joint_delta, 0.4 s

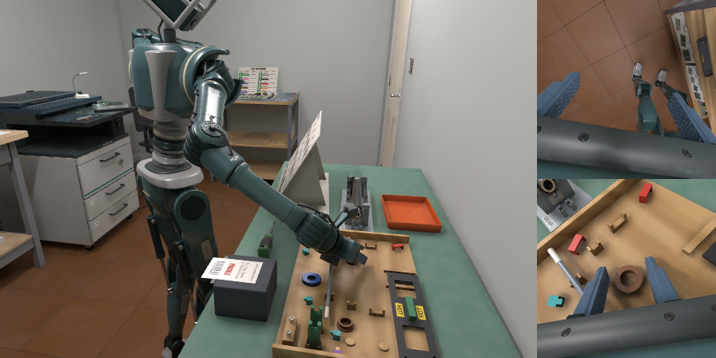R joints 119 134 -137 63 -35 53 -103, 149 -683 28, 78 7 -63, 9 -100 1, 46. L joints -31 114 31 121 107 -78 42, 367 327 268, 0 0 -100, 0 -100 0, 110. Torso joints 509. Base. Camera -510 -1179 532, 58 73 -35, 78 -62 -1

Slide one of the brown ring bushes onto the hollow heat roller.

R524459481424491596450460 L500499500500500500500500 B500500500
